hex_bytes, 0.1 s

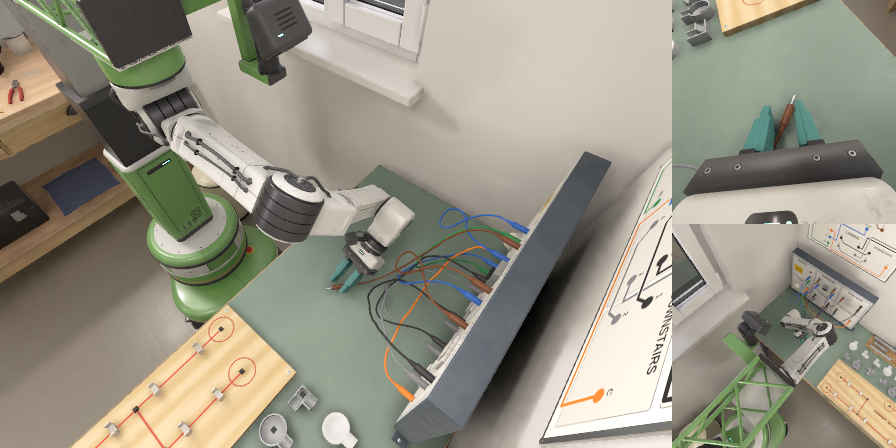R -6 806 387, -61 64 -46, -60 0 80, 31. Base. Camera 1691, -2 81 58, 100 2 0

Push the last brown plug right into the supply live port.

7EF805813800800800ABA800800800
